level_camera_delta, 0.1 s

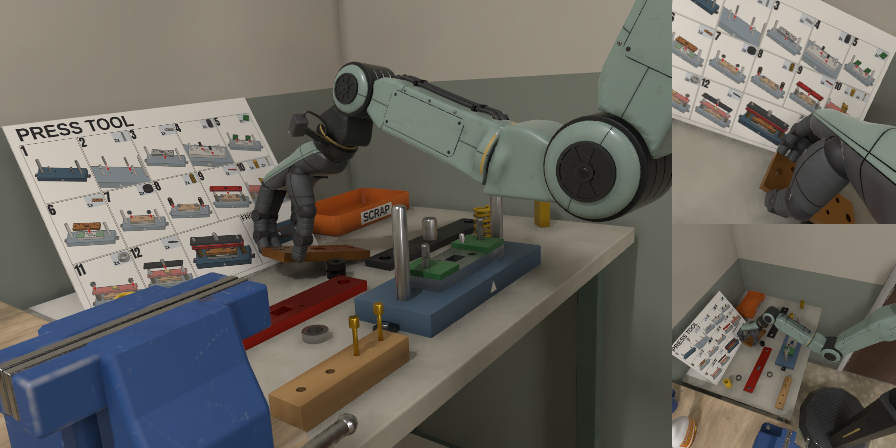R -99 253 903, -19 97 -15, -64 0 77, 52, tips 19 20 149, 31 91 150, 8 91 150, -13 51 68. Base. Camera 306, -2 24 97, 100 8 0

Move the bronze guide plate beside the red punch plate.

R502492501498500503485t503530493i499484497m499485496r500500500 B500500500
